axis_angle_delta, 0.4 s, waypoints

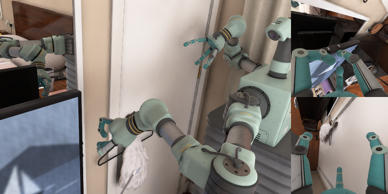R 400 -54 495, 41 62 -67, 90 -38 20, 142, tips 0 -82 147, 71 41 147, -71 41 147. L 348 554 305, 69 27 -67, -27 -76 -59, 9, tips 0 0 146, 16 -10 108, -17 -9 108. Camera -213 992 804, 60 -69 -41, -73 -68 8

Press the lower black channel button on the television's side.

right rotation: 0.83 -0.53 -0.15 0.1
left position: 0.7 0.2 -0.7; rotation: -0.42 0.75 0.51 0.1; thumb: 0.0 0.0 0.0; index: 0.0 0.0 0.0; middle: 0.0 0.0 0.1
